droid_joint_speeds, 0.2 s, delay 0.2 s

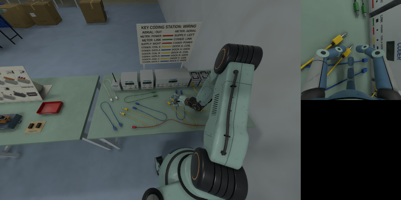R joints 29 51 123 123 50 -118, 479 -100 41, 67 34 -66, 69 -62 38, 30, tips 0 -23 147, 20 12 147, -20 11 147. Torso joints 307. Base. Head -11 56. Camera 39 196 767, 54 -11 -83, -19 -98 0

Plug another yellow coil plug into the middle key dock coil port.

[0.00, 0.14, -0.09, 0.01, 0.01, -0.04, 0.79, 0.000, 0.000, 0.000, 0.000, 0.000, 0.000, 0.000, 0.000, 0.000, 0.000, 0.000, 0.000, 0.00, 0.00, 0.00]
